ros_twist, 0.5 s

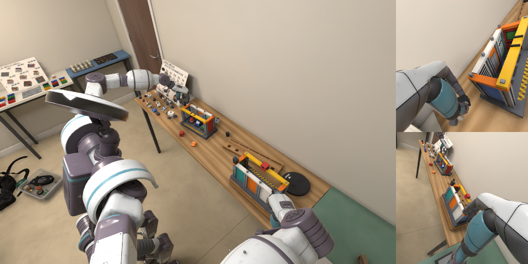R 430 -568 344, 0 0 -100, 71 70 0, 119, tips 21 -14 152, 30 130 154, 6 130 154. L 772 501 132, 4 0 -100, -87 49 -4, 5, tips 21 -38 153, 24 -73 155, 9 -54 82. Camera 105 -689 1065, 39 62 -68, 78 -61 -11

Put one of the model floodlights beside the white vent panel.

right_twist: {linear: {x: 0.000, y: 0.000, z: 0.000}, angular: {x: 0.00, y: 0.00, z: 0.00}}
right_gripper: {position: 0.119}
right_thumb: {thumb_x: 0.000, thumb_y: 0.000, thumb_z: 0.000}
right_index: {index_x: 0.000, index_y: 0.000, index_z: 0.000}
right_middle: {middle_x: 0.000, middle_y: 0.000, middle_z: 0.000}
left_twist: {linear: {x: 0.001, y: -0.059, z: 0.124}, angular: {x: 0.00, y: 0.00, z: 0.62}}
left_gripper: {position: 0.000}
left_thumb: {thumb_x: 0.000, thumb_y: 0.000, thumb_z: 0.000}
left_index: {index_x: 0.000, index_y: 0.000, index_z: 0.000}
left_middle: {middle_x: 0.000, middle_y: -0.004, middle_z: -0.004}
